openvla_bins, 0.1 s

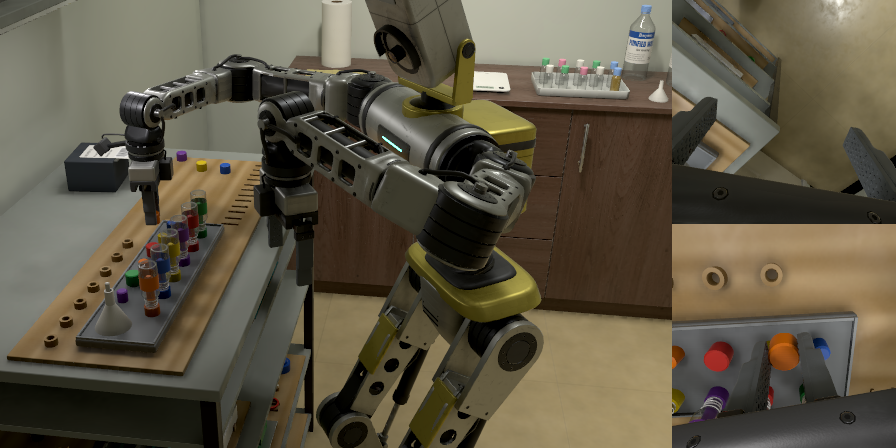R -350 -17 1508, -1 89 45, -4 -45 89, 24. L -67 47 1130, -1 90 45, 39 41 -82, 110. Base. Camera 1607, 1 -90 -45

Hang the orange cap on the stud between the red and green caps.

128 135 110 128 121 124 48 128 128 128 128 128 128 255 128 128 128
